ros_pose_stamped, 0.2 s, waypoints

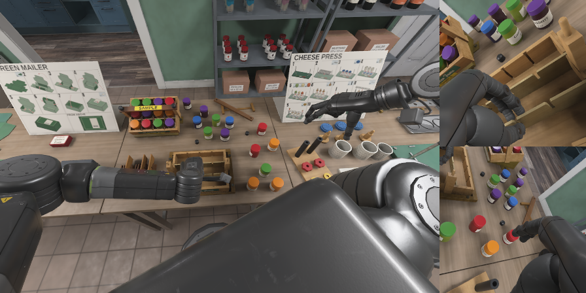R 197 -475 1072, 0 0 -100, 89 45 0, 96, tips 15 -12 123, 23 106 124, 6 106 125, -10 40 67, -21 39 60. L 328 -85 862, 5 -2 -100, -94 33 -5, 7, tips 15 -36 124, 24 -57 125, 7 -58 125, -10 -43 56, -22 -42 51. Base. Head -27 56. Camera 53 -36 1459, 50 -25 -83, -45 -89 0
right_pose: {position: {x: 0.1973, y: -0.4750, z: 1.0725}, orientation: {x: -0.524, y: -0.852, z: 0.000, w: 0.002}}
right_gripper: {position: 0.0960}
right_thumb: {thumb_x: 0.0150, thumb_y: -0.0123, thumb_z: 0.1230}
right_index: {index_x: 0.0232, index_y: 0.1056, index_z: 0.1243}
right_middle: {middle_x: 0.0059, middle_y: 0.1063, middle_z: 0.1253}
right_ring: {ring_x: -0.0096, ring_y: 0.0399, ring_z: 0.0666}
right_little: {little_x: -0.0215, little_y: 0.0393, little_z: 0.0596}
left_pose: {position: {x: 0.3282, y: -0.0854, z: 0.8615}, orientation: {x: -0.577, y: 0.817, z: -0.024, w: 0.013}}
left_gripper: {position: 0.0067}
left_thumb: {thumb_x: 0.0151, thumb_y: -0.0356, thumb_z: 0.1243}
left_index: {index_x: 0.0244, index_y: -0.0569, index_z: 0.1254}
left_middle: {middle_x: 0.0067, middle_y: -0.0579, middle_z: 0.1249}
left_ring: {ring_x: -0.0103, ring_y: -0.0429, ring_z: 0.0562}
left_little: {little_x: -0.0221, little_y: -0.0420, little_z: 0.0507}
base: {forward: 0.0000, left: 0.0000, turn_left: 0.000}
head: {pan: -0.472, tilt: 0.977}

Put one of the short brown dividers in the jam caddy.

right_pose: {position: {x: 0.1973, y: -0.4751, z: 1.0725}, orientation: {x: -0.524, y: -0.852, z: 0.000, w: 0.002}}
right_thumb: {thumb_x: 0.0149, thumb_y: -0.0120, thumb_z: 0.1231}
right_index: {index_x: 0.0233, index_y: 0.1056, index_z: 0.1243}
right_ring: {ring_x: -0.0096, ring_y: 0.0400, ring_z: 0.0666}
right_little: {little_x: -0.0213, little_y: 0.0394, little_z: 0.0595}
left_pose: {position: {x: 0.3284, y: -0.0845, z: 0.8681}, orientation: {x: -0.577, y: 0.817, z: -0.024, w: 0.013}}
left_gripper: {position: 0.0088}
left_thumb: {thumb_x: 0.0152, thumb_y: -0.0353, thumb_z: 0.1246}
left_index: {index_x: 0.0244, index_y: -0.0588, index_z: 0.1255}
left_middle: {middle_x: 0.0067, middle_y: -0.0591, middle_z: 0.1246}
left_ring: {ring_x: -0.0103, ring_y: -0.0409, ring_z: 0.0622}
left_little: {little_x: -0.0221, little_y: -0.0410, little_z: 0.0537}
base: {forward: 0.0001, left: 0.0000, turn_left: 0.000}
